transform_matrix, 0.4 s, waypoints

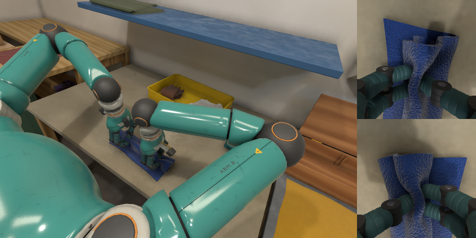R 378 -74 834, 21 -1 -98, -98 1 -21, 6, tips 0 -10 141, 12 13 143, -12 13 144. L 379 71 837, 19 -1 -98, 98 0 19, 6, tips 0 10 141, 12 -12 143, -12 -13 143. Base. Camera 55 -318 1342, 68 38 -62, 55 -83 10
right matrix: -0.016 -0.977 0.210 0.378 -1.000 0.014 -0.009 -0.074 0.006 -0.211 -0.978 0.834; gripper: 0.006; thumb: 0.000 -0.010 0.141; index: 0.012 0.013 0.143; middle: -0.012 0.013 0.144
left matrix: 0.007 0.981 0.193 0.379 1.000 -0.005 -0.012 0.071 -0.011 0.193 -0.981 0.837; gripper: 0.006; thumb: 0.000 0.010 0.141; index: 0.012 -0.012 0.143; middle: -0.012 -0.013 0.143
base: 0.000 0.000 0.000

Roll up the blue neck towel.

right matrix: -0.014 -0.959 0.284 0.398 -1.000 0.013 -0.006 -0.074 0.003 -0.284 -0.959 0.835; thumb: 0.000 -0.012 0.143; index: 0.012 0.013 0.145; middle: -0.012 0.012 0.145
left matrix: 0.008 0.962 0.272 0.398 1.000 -0.005 -0.012 0.071 -0.011 0.272 -0.962 0.838; thumb: 0.000 0.011 0.143; index: 0.012 -0.012 0.145; middle: -0.012 -0.012 0.145
